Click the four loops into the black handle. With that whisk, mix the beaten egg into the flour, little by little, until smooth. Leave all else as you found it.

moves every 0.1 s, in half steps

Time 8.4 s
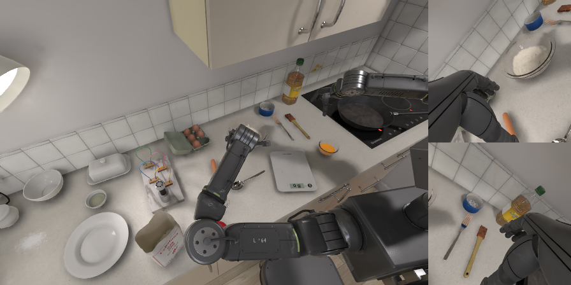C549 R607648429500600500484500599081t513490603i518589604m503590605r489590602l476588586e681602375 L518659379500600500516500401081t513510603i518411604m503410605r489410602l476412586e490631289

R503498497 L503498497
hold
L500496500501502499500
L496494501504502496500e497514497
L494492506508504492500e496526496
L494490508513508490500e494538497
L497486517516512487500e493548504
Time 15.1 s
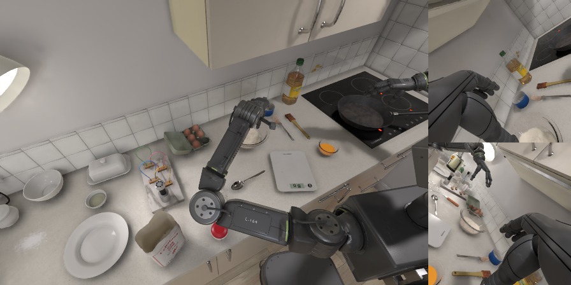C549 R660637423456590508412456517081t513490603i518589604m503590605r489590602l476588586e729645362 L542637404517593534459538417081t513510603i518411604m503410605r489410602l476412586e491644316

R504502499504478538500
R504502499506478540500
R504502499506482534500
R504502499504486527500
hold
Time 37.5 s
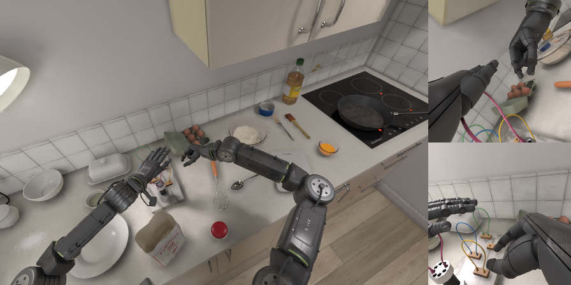C549 R466663370431565468458500591006t512526605i513552606m505537562r492533556l482533550e571650328 L446663359514588544473547416025t548413562i523379581m503371586r485378582l467398574e382658269

L499532504
L497524503l500498497
L496520501
L490522504
L489526506t502500500
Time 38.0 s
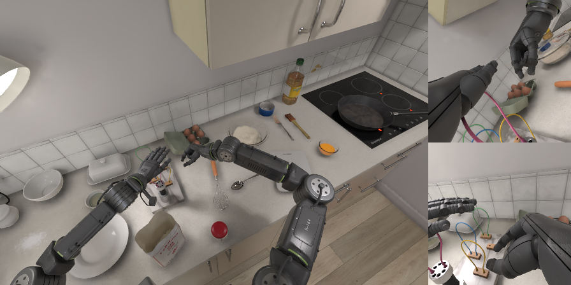C549 R466664371431564468458500591006t512526605i513552606m505537562r492533556l482533550e571650328 L445663359514589544473546416025t546413562i523379581m503371586r485378582l467399575e382658269

L490532507
L494536506
Lt498500500
hold
hold
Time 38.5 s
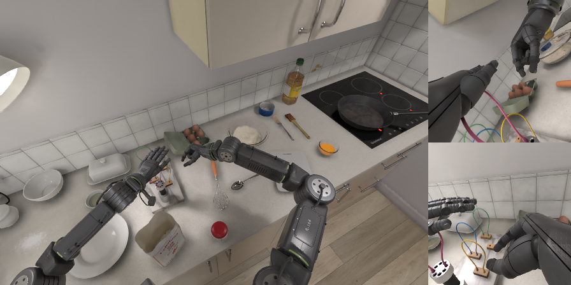C549 R466663370431564468458500591006t512526605i513552606m505537562r492533556l482533550e571650328 L445663359514588545473547416025t546413562i523379581m503371586r485378582l467399574e382658269

R486502503t500498500i500502500 L497526503t501500500
R469500503t500495499i500505499 L497514500t503501500
R439500504 L499498499t502500501
R414500504t500497500e436498535 L496478496t499499501
R394500501 L492450492
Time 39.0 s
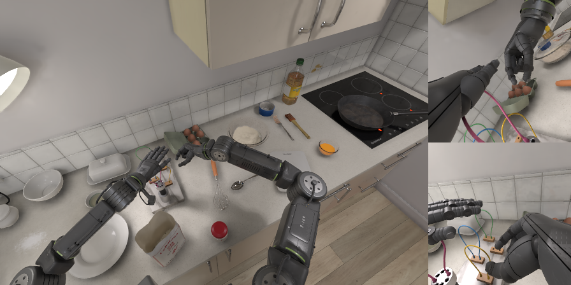C549 R458664371431564467457500590012t512522604i513557605m505537562r492533556l482533550e565651332 L444662359514589544473546415026t548413563i523379581m503371586r485378582l467398574e382658269

R391498499 L480426483t497499500
R408496496 L449434463t499500500
R434496496 L415462446t501500500
R462498496 L388488434t501500500e431498411
L378504429e426500393
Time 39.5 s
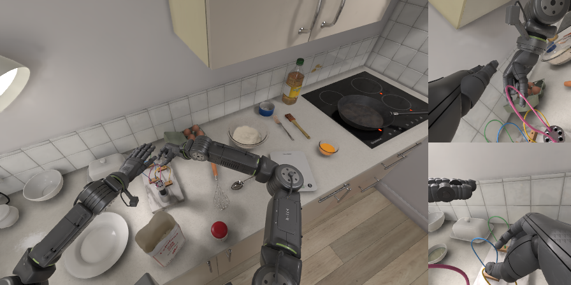C549 R442663372431564467457500590013t512521605i513557605m505537562r492533556l482533550e551650338 L436653354514588545473547416025t547413563i523379581m503371586r485378582l467398574e374653261

L383508431e438502395
L398508438499498499500t501500500l500500499
R501500499 L421508452
L446506466t499500500
L470504482t497499500l499498497
